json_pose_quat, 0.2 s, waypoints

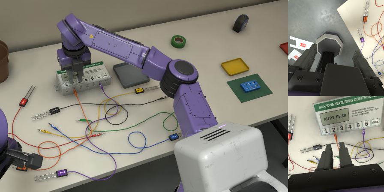R 561 -494 105, 0 0 -100, -70 -71 0, 20. L 488 -42 248, 0 0 -100, 0 -100 0, 94. Camera 152 204 1007, 15 -62 -77, -92 -36 12
{"right": {"position": [0.561, -0.494, 0.105], "rotation": [0.001, -0.924, 0.381, 0.000], "gripper": 0.020}, "left": {"position": [0.488, -0.042, 0.248], "rotation": [0.000, -1.000, 0.000, 0.000], "gripper": 0.094}}

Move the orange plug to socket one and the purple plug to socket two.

{"right": {"position": [0.561, -0.494, 0.093], "rotation": [0.001, -0.924, 0.382, -0.001]}}
